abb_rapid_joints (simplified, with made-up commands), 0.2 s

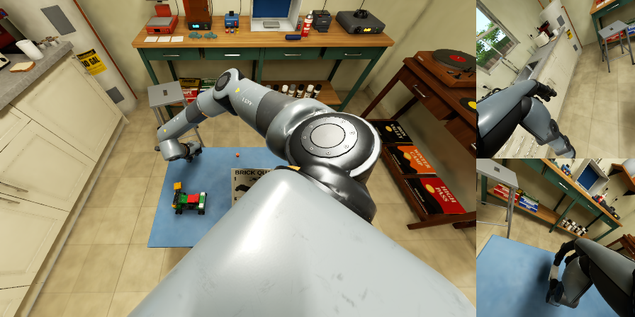R joints 72 36 -105 64 -120 71 -49, 578 -221 29, 2 0 -100, 34 -94 1, 14, tips 17 24 108, 26 66 109, 6 44 69, -13 40 61. L joints -6 54 39 128 65 -98 11, 434 471 413, 1 0 -100, -100 0 -1, 96, tips 17 13 122, 29 -106 123, 6 -107 125, -18 -107 121. Torso joints 739. Base. Head -46 58. Camera 98 -50 720, 37 -39 -85, -72 -69 0
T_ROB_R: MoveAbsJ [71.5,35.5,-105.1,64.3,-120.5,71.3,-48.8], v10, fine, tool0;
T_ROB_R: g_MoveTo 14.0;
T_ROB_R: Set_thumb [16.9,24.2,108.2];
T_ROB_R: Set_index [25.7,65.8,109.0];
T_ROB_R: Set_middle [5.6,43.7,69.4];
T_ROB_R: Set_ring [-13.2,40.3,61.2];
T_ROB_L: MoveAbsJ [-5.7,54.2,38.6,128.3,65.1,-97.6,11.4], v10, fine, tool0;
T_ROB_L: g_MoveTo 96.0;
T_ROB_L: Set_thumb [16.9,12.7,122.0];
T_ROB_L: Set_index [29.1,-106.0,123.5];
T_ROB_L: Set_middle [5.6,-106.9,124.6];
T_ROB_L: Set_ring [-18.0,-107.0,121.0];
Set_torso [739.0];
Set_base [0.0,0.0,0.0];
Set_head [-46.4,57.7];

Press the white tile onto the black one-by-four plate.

T_ROB_R: MoveAbsJ [75.3,37.6,-105.6,75.0,-120.6,75.9,-44.1], v300, fine, tool0;
T_ROB_R: g_MoveTo 0.0;
T_ROB_R: Set_thumb [18.3,33.7,105.1];
T_ROB_R: Set_index [24.7,54.9,104.5];
T_ROB_R: Set_middle [5.6,43.7,67.3];
T_ROB_R: Set_ring [-13.2,40.3,59.0];
T_ROB_L: MoveAbsJ [-5.8,54.2,38.7,128.3,65.1,-97.6,11.3], v10, fine, tool0;
Set_base [0.1,0.0,0.0];
